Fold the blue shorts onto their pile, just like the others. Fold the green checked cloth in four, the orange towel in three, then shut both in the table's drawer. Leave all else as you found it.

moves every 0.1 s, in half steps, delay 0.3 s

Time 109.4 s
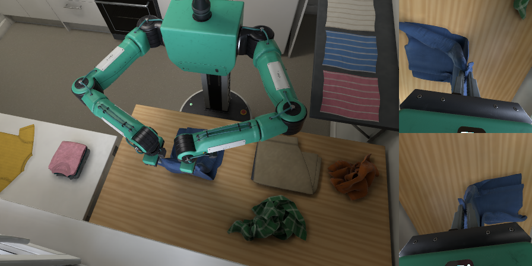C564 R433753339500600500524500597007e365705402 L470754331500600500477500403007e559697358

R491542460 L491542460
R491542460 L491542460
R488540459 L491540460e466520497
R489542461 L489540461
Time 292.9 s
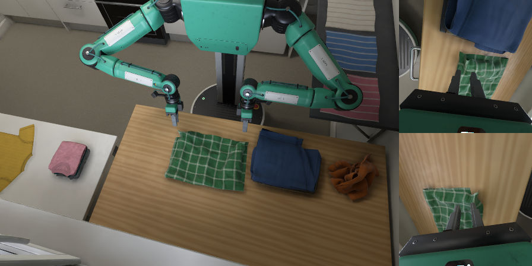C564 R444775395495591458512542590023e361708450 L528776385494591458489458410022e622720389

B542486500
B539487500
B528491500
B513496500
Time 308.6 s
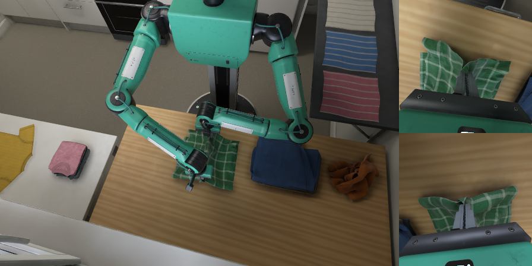C564 R476780328500600500402500520002e404703384 L486781381500600500598500480005e576736363

hold
hold
hold
hold
R500486500 L500488503500498500500
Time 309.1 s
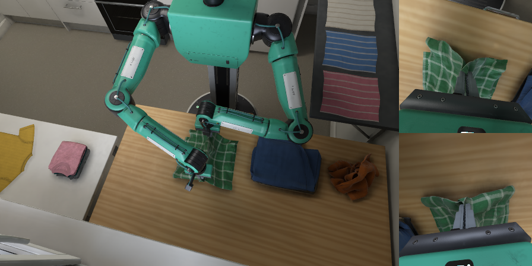C564 R475779329500600500402500520002e403702384 L486779381500600500598500480005e576735363

R500472500 L500474503e496484491
R500456503 L500458503e494474485
R500448503 L500446503e492458476
R500440503 L500438503e492444471
R498436501 L498436504e492430469
R498434501 L498434504e492426471
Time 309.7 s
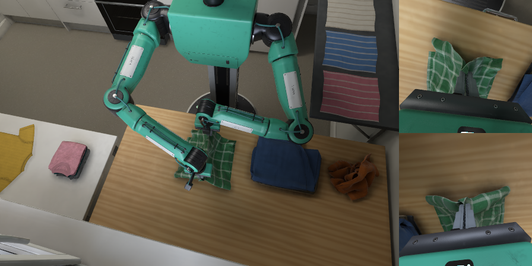C564 R475774328500600500402500520002e403699384 L486775381500600500598500481005e575733361

R497434502 L498434504e491438477
R487436507500504500500 L495436504502504499500e490442480
R476440508500508500500 L492440503502508499500e484436482
R464446508500514500500 L487446502500512500500e482444486
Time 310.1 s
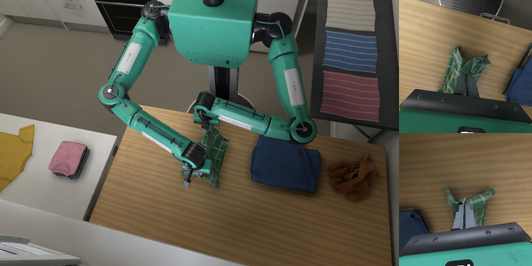C564 R475761328500600500402500520002e401692383 L486762381500600500598500481005e573719355

R454456511501518502500 L484456502500518500500
R447462511500520500500 L484462502500520500500
R445468512500522500500 L483468500500522500500
R442476515500522500500e456484524 L480476500500522500500
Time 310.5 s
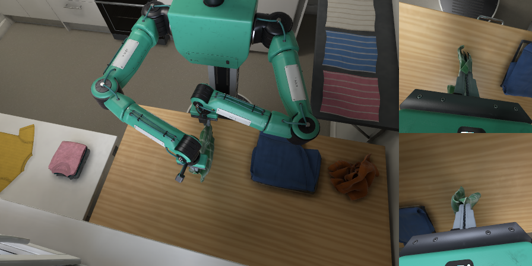C564 R471749329500600500403500525002e396686385 L484749381500600500597500476005e570707351

R438484517500524500500 L478486501500524500500e481468494
R437490518500526500500 L477492499500524500500e481460494
R438494520501526502500 L477494495500526500500e482468496
R439496522501524502500 L477496495500526500500
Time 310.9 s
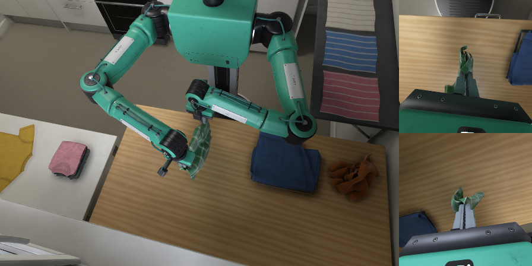C564 R459742332500600500408500540002e387682390 L481743381500600500592500461005e566702350

R440496523500524500500 L477496492500524500500
R439496522500526500500 L477496492500524500500
R440496523500526500500 L474496491500526500500
R441498525500524500500e461498535 L474496491500526500500
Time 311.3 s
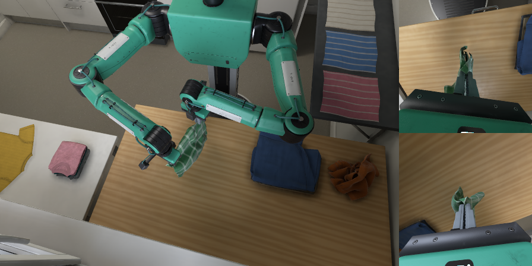C564 R446741335500600500417500556002e377681397 L475742379500600500583500444005e562696349

R440496526500524500500e462494537 L473496490500524500500
R440496526500526500500 L473496490500524500500
R440496526500526500500 L472498488498526501500
R443498526500526500500 L471498487498526501500
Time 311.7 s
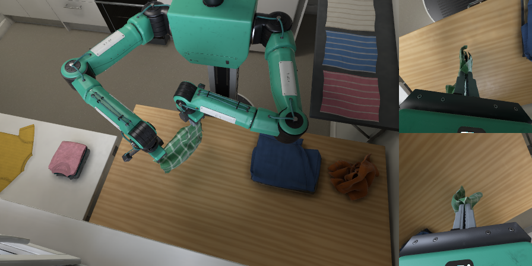C564 R433741340500600500428500570002e367681405 L470741377501600500572500430005e557695348

R443498526501526502500 L471498487500526500500
R443498526501528502500 L471498487500526500500
R443496526500528500500 L468498486500528500500
R444496528500528500500e469494547 L466498487500528500500
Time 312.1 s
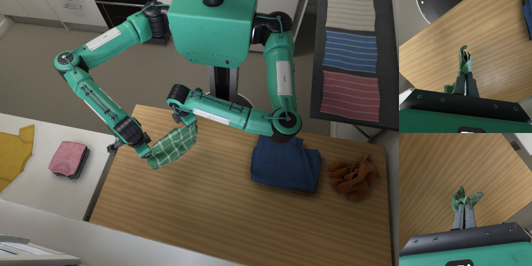C564 R420740345500600500442501582002e358681414 L464741374500600500558500418005e552695349

R442498529500528500500 L465498488500528500500
R443500531501530502500 L465500486500528500500
R446502531501530502500 L461502484500530500500
R447502533500530500500 L458504483498530501500
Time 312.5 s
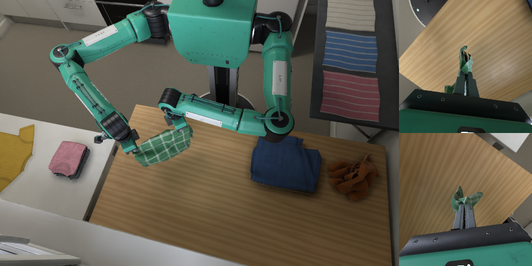C564 R408740350500600500460500592002e351681424 L456741371500600500540500409005e546694349

R447504536500530500500 L456504483498530501500
R448506537500530500500 L454506481500530500500
R451506538501530502500 L453506482500530500500
R452508539501532502500 L452508481500530500500
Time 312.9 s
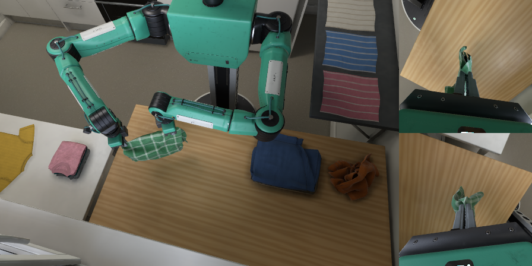C564 R396741356500600500480500598002e345682435 L448742367500600500520500402005e538694350

R452508539500530500500e485502548 L452508481498530501500
R458508538500528500500 L454508481498528501500
R465506533500524500500 L459508485498524501500
R473506527501518502500 L470506489500518500500
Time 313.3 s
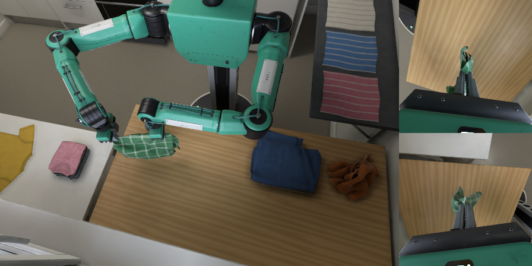C564 R384743364500600500503500600002e341683446 L437744363501600500498500400005e529694352

R481502518501514502500 L480502492500514500500
L492500496
R500498503498502501500
hold
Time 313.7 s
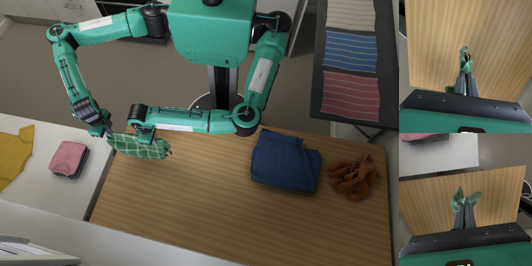C564 R376745370500600500520500598002e338684455 L428746359501600500481500402005e521694355

hold
hold
hold
R504498502
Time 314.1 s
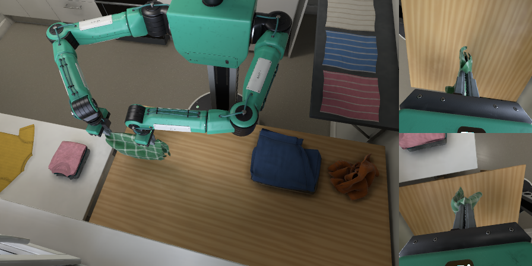C564 R375745371500600500523500597002e338684457 L427746359501600500477500403005e520694356

L506498501
hold
hold
hold
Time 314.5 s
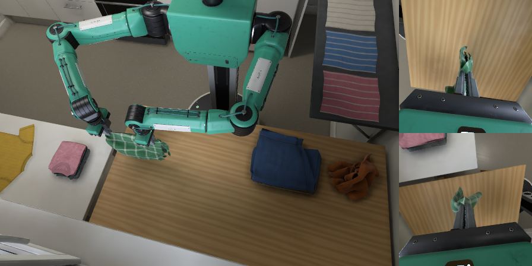C564 R375745371500600500523500597002e338684457 L427746359501600500478500403005e520694356

hold
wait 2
R507496513502500499500 L507496513
R508496524 L509496526503500500500e502496499
R511496539504500499500 L512496541504502499500
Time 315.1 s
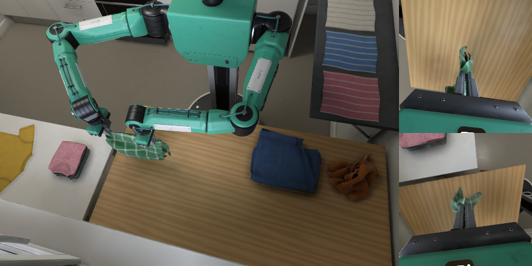C564 R375745371500600500523500597002e338684457 L427746359501600500478500403005e520694356

R512494548504500499500 L515494548504502499500
R514494554506502498500 L515494556506500498500
R516496560507502500500 L518496559506500498500
R517496562507500500500 L517498562507500500500
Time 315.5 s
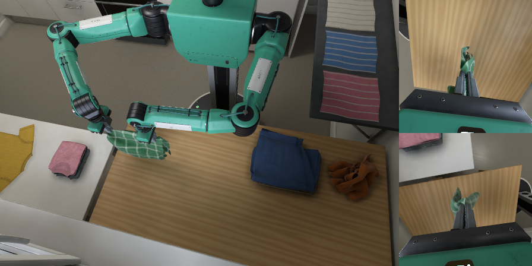C564 R376745376501600502523498597002e337685460 L428746363501600502477502403005e521694355

R517496562506500498500 L517498562509500499500
R514496561508500497500 L517498562508500497500
R514496561509500499500 L516496560506502498500
R516498560509500499500 L517496562507502500500
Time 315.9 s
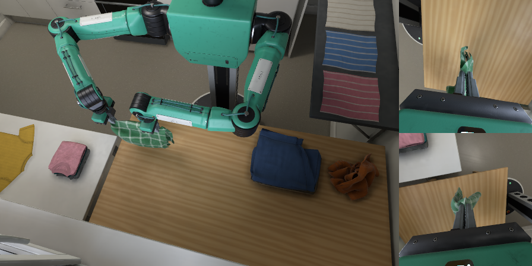C564 R379745387501600506523494597002e336685467 L431745375501600506477506403005e522696355

R517498562509500499500 L519498560509500499500e497508502
R517498562509500499500 L519500560508500497500e497508502
R516496560509500499500 L517500562508500497500e489508505
R516498560509500499500 L517500562508500497500
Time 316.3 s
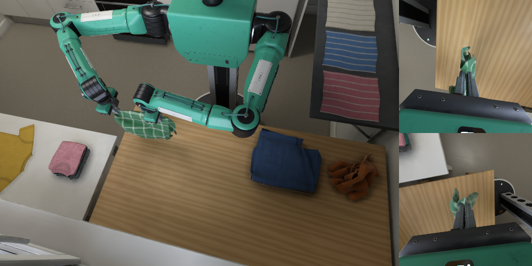C564 R381745400503599511523489597002e336686475 L434745388502599511476511403005e521698355

R517500562508500497500 L516500560509500499500
R517504562508500497500 L518504559509500499500
R516508560509500499500 L518508559508500497500
R516512557509500499500 L518514559508500497500
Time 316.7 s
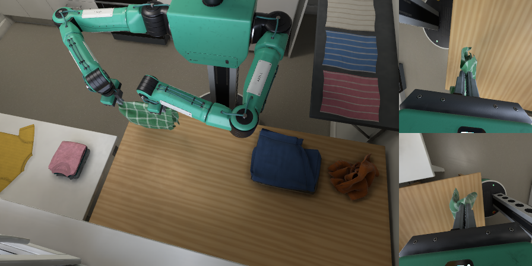C564 R384744412504599517523483596002e336687483 L437745400504599516477517404005e520700356

R516518553509500499500 L516520553509500499500
R509530530507500500500 L509532530507500500500
R504542505506500498500 L504542505506500498500
R496544478506500498500 L498546477
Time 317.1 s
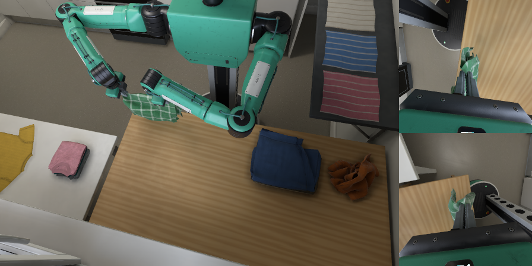C564 R387747425505597522522477595002e337687492 L440747412505597522477522405005e518704357

R493542463 L493542463504500499500
R490536455503500500500e494500443 L492536454504500499500
R492530454504500499500e494498440 L491530453506500498500
R489524451504500499500e497500438 L489524451506500498500
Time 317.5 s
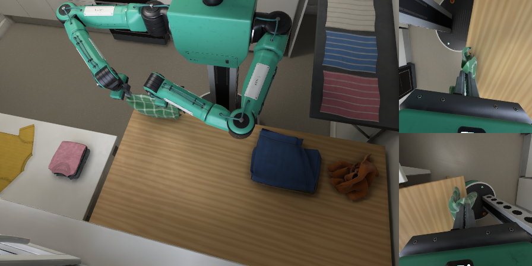C564 R388755427507596527522472594002e336688490 L440755414506596526478527406005e519710358

R488524449504500499500e500504436 L491524450506500498500
R488524449507502500500 L491524450504500499500
R489526451507500500500 L489526451504500499500
R490530455504500499500 L491530453506500501500
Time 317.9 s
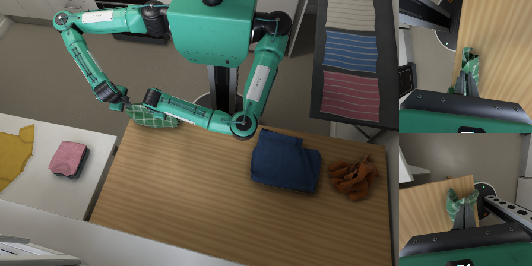C564 R385762417507595530522469593002e336689478 L438762404507595530478531408005e522714358

R491534457504500499500 L491532457507500500500
R491536460504500499500 L492536459506500498500
R491538460504500499500 L491538460504500499500
R491540460506500498500 L491540460504500499500
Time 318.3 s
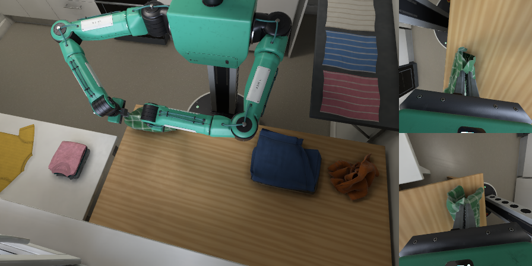C564 R383768406508593535522464591002e336690466 L435768394508594534478535409005e522716359

R492540461507500500500 L492540461504500499500e483508510
R492540461506500501500 L492540461506500498500
R493540463504500499500 L494540460504500499500
R493542463504500499500 L494542465504500499500
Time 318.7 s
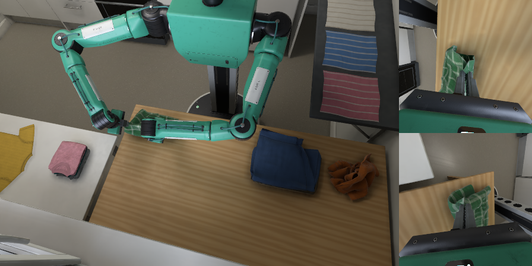C564 R381776397510592539521460589002e338693455 L433777385509592539479540411005e521720361

R493542466504500499500e520518449 L494542465504500499500
R492540469504500499500 L495540469504500499500
R495534472503500500500 L496534474504500499500
R497526482503500500500 L498524480
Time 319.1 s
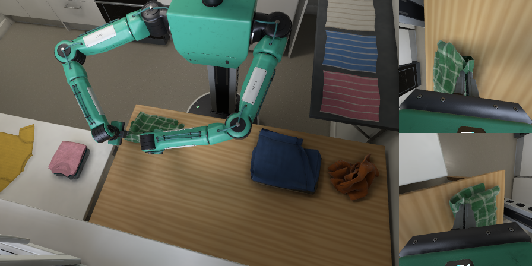C564 R379785389511590543521456587002e342698444 L431786376510590542479544413005e517722363

R499518488 L499516488
L499508496500500500500
R502500499 L502502499
hold
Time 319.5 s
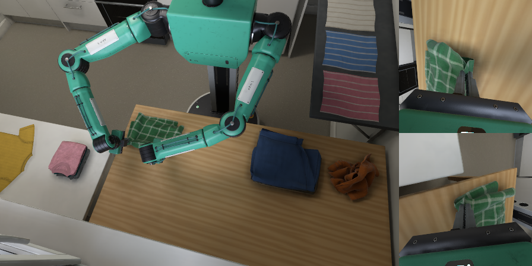C564 R377793383511588545521453586002e345701436 L430794370511588546479547414005e512725367

hold
R500502497503500500500 L500502497
R498506494504500499500 L500506493502500499500
R497508490 L500508490
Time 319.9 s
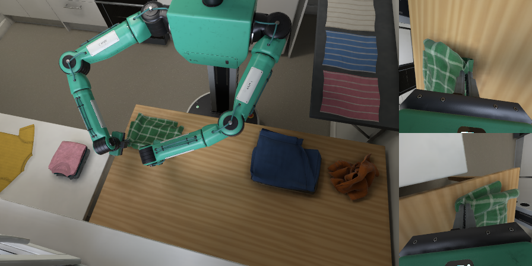C564 R377794382511588545521453586002e346702435 L429795370511588546479547414005e511726368

R497506490503498500500 L500506490502500499500
R499506491503498500500 L500506490502500499500
R499506491503500500500 L500506490503500500500
L501504494
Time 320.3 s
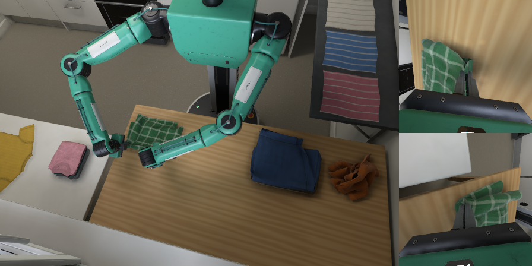C564 R377796380512587547520451585002e347703433 L429797368511588547480548415005e509726369

hold
L504500502
R501500502500500500500
hold
